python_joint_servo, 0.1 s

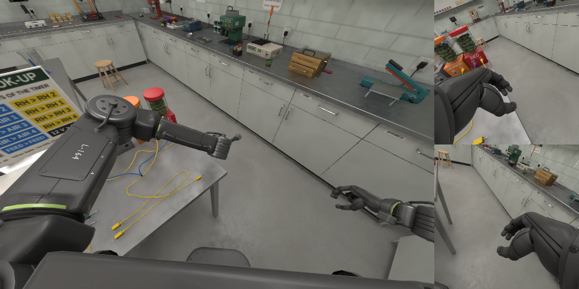R joints 30 111 -78 125 20 0 92, 328 -398 141, 3 37 -93, 100 -9 0, 21, tips 12 23 104, 20 57 105, 5 56 105, -8 33 56, -18 33 51. L joints 89 16 -118 99 41 -75 149, 547 20 125, 24 -28 -93, -76 -65 0, 21, tips 12 -22 104, 20 -56 106, 5 -56 105, -9 -34 56, -18 -33 50. Torso joints 834. Base. Head 4 50. Camera 129 3 650, 64 4 -77, 7 -100 0
right.servo_j([0.527, 1.940, -1.362, 2.176, 0.348, 0.001, 1.613])
right.gripper.move(0.021)
right.move_thumb(0.012, 0.023, 0.104)
right.move_index(0.020, 0.057, 0.105)
right.move_middle(0.005, 0.056, 0.105)
right.move_ring(-0.008, 0.033, 0.056)
right.move_little(-0.018, 0.033, 0.051)
left.servo_j([1.550, 0.278, -2.063, 1.734, 0.708, -1.317, 2.607])
left.gripper.move(0.021)
left.move_thumb(0.012, -0.022, 0.104)
left.move_index(0.020, -0.056, 0.106)
left.move_middle(0.005, -0.056, 0.105)
left.move_ring(-0.009, -0.034, 0.056)
left.move_little(-0.018, -0.033, 0.050)
torso.move(0.834)
base.move(0.000, 0.000, 0.000)
head.move(0.068, 0.873)

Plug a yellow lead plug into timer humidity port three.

right.servo_j([0.520, 1.937, -1.355, 2.171, 0.349, 0.003, 1.614])
right.move_middle(0.005, 0.057, 0.105)
right.move_ring(-0.008, 0.033, 0.055)
right.move_little(-0.018, 0.032, 0.051)
left.servo_j([1.549, 0.275, -2.063, 1.727, 0.710, -1.315, 2.604])
left.gripper.move(0.022)
left.move_thumb(0.013, -0.022, 0.104)
left.move_index(0.019, -0.057, 0.105)
left.move_middle(0.005, -0.057, 0.105)
left.move_little(-0.018, -0.033, 0.049)
base.move(-0.041, 0.042, -0.001)
